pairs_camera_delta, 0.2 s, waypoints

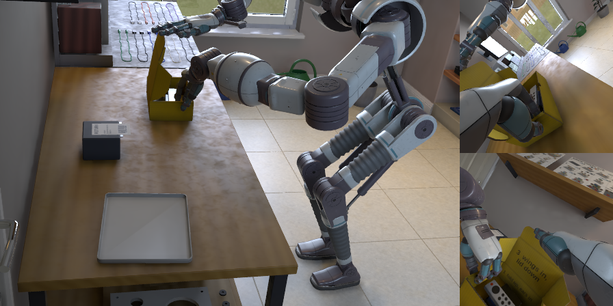R -167 -363 2026, -49 84 21, -73 -27 -63, 35, tips 72 128 92, 37 177 120, 6 190 126. L -161 -175 1972, -38 77 51, 24 62 -75, 9, tips 21 -41 154, 29 -69 154, 5 -72 155. Base. Camera 1633, 9 -87 -48

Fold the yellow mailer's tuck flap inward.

R: position x=-1 y=+3 z=+2 rotation rx=+0.7 ry=+0.5 rz=-0.8 grip=-3 thumb thumb_x=+0 thumb_y=+0 thumb_z=+0 index index_x=+0 index_y=-4 index_z=+4 middle middle_x=+0 middle_y=+0 middle_z=+0 | L: position x=-1 y=+1 z=+0 rotation rx=+0.1 ry=+0.0 rz=-0.1 grip=+2 thumb thumb_x=+0 thumb_y=+0 thumb_z=+0 index index_x=+0 index_y=-2 index_z=+0 middle middle_x=+0 middle_y=-2 middle_z=+0 | base forward=+0 left=+0 turn_left=+0.0
